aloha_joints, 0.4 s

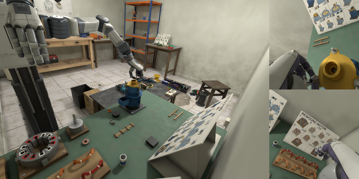R joints 141 -2 -111 103 -80 66 -79, 440 115 430, 0 0 -100, 100 0 0, 96, tips 15 -12 123, 21 106 124, 4 106 125, -13 107 122, -28 104 102. L joints 78 119 -103 119 49 -43 60, 309 599 191, 0 0 -100, -78 -62 0, 3, tips 17 -33 106, 18 -58 107, 7 -44 68, -10 -41 60, -22 -41 55. Torso joints 747. Base. Camera 920 115 537, -69 54 -48, 59 81 6
[1.369, 2.077, -1.797, 2.085, 0.852, -0.746, 1.053, 0.04, 0.017, -0.033, 0.106, 0.018, -0.058, 0.107, 0.007, -0.044, 0.068, -0.010, -0.041, 0.060, -0.022, -0.041, 0.055, 2.467, -0.040, -1.941, 1.806, -1.403, 1.147, -1.376, 1.00, 0.015, -0.012, 0.123, 0.021, 0.106, 0.124, 0.004, 0.106, 0.125, -0.013, 0.107, 0.122, -0.028, 0.104, 0.102, 0.747, 0.000, 0.000, 0.000]

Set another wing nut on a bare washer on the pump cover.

[1.367, 2.084, -1.792, 2.092, 0.855, -0.747, 1.050, 0.01, 0.017, -0.033, 0.105, 0.019, -0.055, 0.106, 0.007, -0.044, 0.067, -0.010, -0.041, 0.060, -0.022, -0.041, 0.055, 2.467, -0.039, -1.941, 1.807, -1.403, 1.147, -1.376, 1.00, 0.015, -0.012, 0.123, 0.021, 0.106, 0.124, 0.004, 0.106, 0.125, -0.013, 0.107, 0.122, -0.028, 0.104, 0.102, 0.747, 0.000, 0.000, 0.000]
